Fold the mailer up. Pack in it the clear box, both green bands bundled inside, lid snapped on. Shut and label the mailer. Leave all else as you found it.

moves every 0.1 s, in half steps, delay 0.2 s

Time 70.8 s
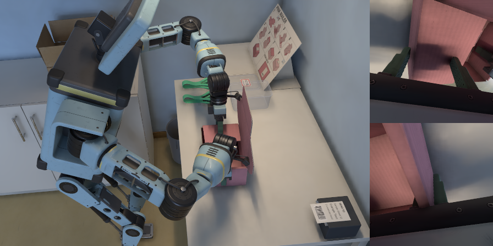C544 R525790465500600499503499400009e485721400 L523770517501597475502475403075e497698601

L502540507512500501500e509506477
L501546504516500501490
L501544511518500501482
L499542512516500501490
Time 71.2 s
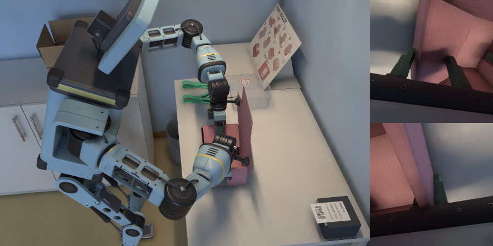C544 R525790465500600499503499400009e485721400 L523779519500599483502483401054e499700596

L501534513516500501483
L501524517516500501476
L501518511508500500500
L500514506502500499490
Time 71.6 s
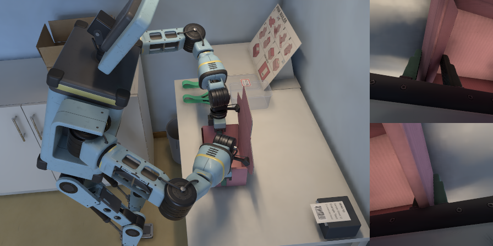C544 R525790465500600499503499400009e485721400 L522785522500600496502496400030e500702592

L502512509
L501510504498500499495
L501512504
hold
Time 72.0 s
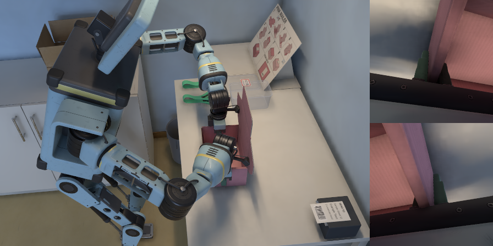C544 R525790465500600499503499400009e485721400 L522787524500600501502501400010e500702591

L501518502
L501526502
L501536502
L499542502
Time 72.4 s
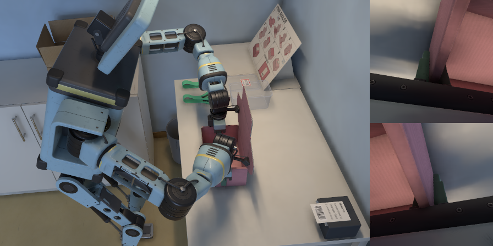C544 R525790465500600499503499400009e485721401 L522787524501600501502501400009e500702591

L499538502498498501500
L499538502
L499538502
hold
